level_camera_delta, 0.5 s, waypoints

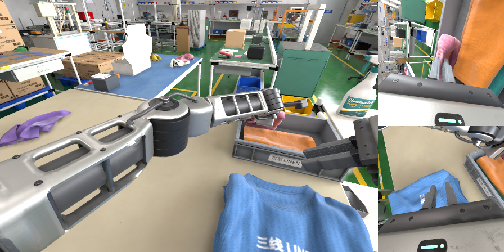R 231 236 235, -59 69 41, 55 -3 83, 22. L 285 314 550, 41 55 73, -18 83 -52, 8. Base. Head 20 34. Camera 448, 0 57 82, 100 0 0

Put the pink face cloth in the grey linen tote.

R500500500 L490530472474500510496 B500500500
